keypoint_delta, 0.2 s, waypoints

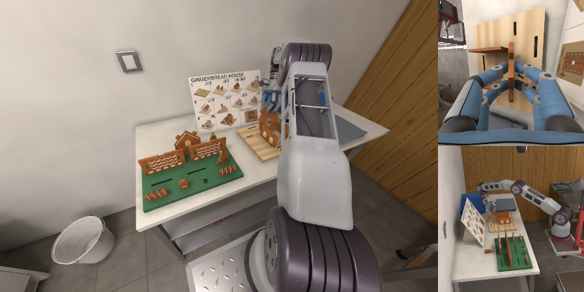R 264 397 687, -12 88 -46, -39 38 84, 3, tips 18 -8 147, 18 11 146, -18 10 147, -18 -9 146. Base. Camera 531, 0 69 72, 100 0 0

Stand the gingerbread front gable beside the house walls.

R502506496497503506501499499t500510496i500486494m500488495r500512495 B500500500
